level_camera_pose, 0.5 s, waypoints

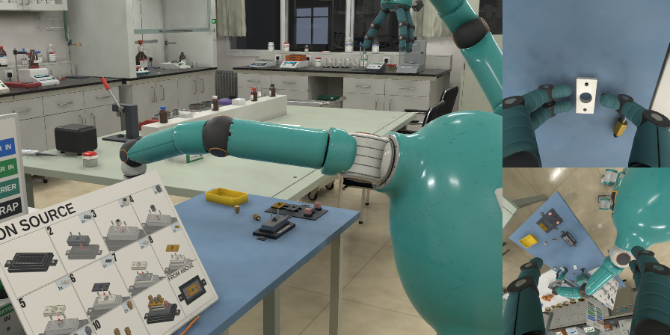R 342 60 1516, -23 97 -12, 48 1 -88, 126, tips 0 -75 146, 12 74 147, -12 74 147. L -311 564 1476, -1 100 -1, -82 0 57, 36, tips 0 27 130, 12 -26 131, -12 -26 131. Base. Camera 567, 0 24 97, 100 1 0
R585515629477597488548501412126t500500500i500500500m500500500 L422641619499600499418500557036t500500500i500500500m500500500 B500500500

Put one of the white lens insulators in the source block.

L422641619499600499418500557023t500493500i500507500m500507500
